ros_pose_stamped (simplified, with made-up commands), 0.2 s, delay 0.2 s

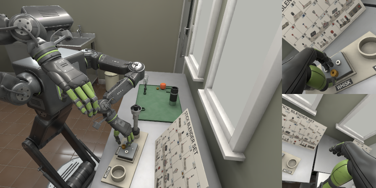R 392 -246 443, 0 0 -100, 100 0 0, 96, tips 15 -12 123, 21 106 124, 4 106 125, -13 107 122, -28 104 102. L 414 -30 78, 0 0 -100, -99 -16 0, 26, tips 15 -26 125, 24 -68 126, 7 -67 126, -10 -40 66, -21 -39 59. Base. Camera 709 -552 721, -32 80 -51, 92 39 3
right_pose: {position: {x: 0.3921, y: -0.2457, z: 0.4426}, orientation: {x: -0.707, y: -0.707, z: 0.000, w: 0.002}}
right_gripper: {position: 0.0960}
right_thumb: {thumb_x: 0.0150, thumb_y: -0.0120, thumb_z: 0.1231}
right_index: {index_x: 0.0211, index_y: 0.1056, index_z: 0.1242}
right_middle: {middle_x: 0.0040, middle_y: 0.1063, middle_z: 0.1253}
right_ring: {ring_x: -0.0125, ring_y: 0.1067, ring_z: 0.1216}
right_little: {little_x: -0.0281, little_y: 0.1044, little_z: 0.1022}
left_pose: {position: {x: 0.4141, y: -0.0302, z: 0.0776}, orientation: {x: -0.761, y: 0.649, z: 0.002, w: 0.001}}
left_gripper: {position: 0.0258}
left_thumb: {thumb_x: 0.0150, thumb_y: -0.0264, thumb_z: 0.1248}
left_index: {index_x: 0.0240, index_y: -0.0675, index_z: 0.1258}
left_middle: {middle_x: 0.0066, middle_y: -0.0670, middle_z: 0.1255}
left_ring: {ring_x: -0.0103, ring_y: -0.0400, ring_z: 0.0662}
left_little: {little_x: -0.0212, little_y: -0.0392, little_z: 0.0595}
base: {forward: 0.0000, left: 0.0000, turn_left: 0.000}

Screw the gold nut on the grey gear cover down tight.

right_pose: {position: {x: 0.3919, y: -0.2449, z: 0.4429}, orientation: {x: -0.707, y: -0.707, z: 0.000, w: 0.001}}
left_pose: {position: {x: 0.4140, y: -0.0296, z: 0.0661}, orientation: {x: -0.786, y: 0.619, z: 0.002, w: 0.000}}
left_gripper: {position: 0.0256}
left_thumb: {thumb_x: 0.0150, thumb_y: -0.0262, thumb_z: 0.1248}
left_index: {index_x: 0.0239, index_y: -0.0667, index_z: 0.1260}
left_middle: {middle_x: 0.0066, middle_y: -0.0671, middle_z: 0.1255}
left_ring: {ring_x: -0.0104, ring_y: -0.0405, ring_z: 0.0660}
left_little: {little_x: -0.0209, little_y: -0.0392, little_z: 0.0596}
base: {forward: 0.0000, left: 0.0001, turn_left: 0.000}
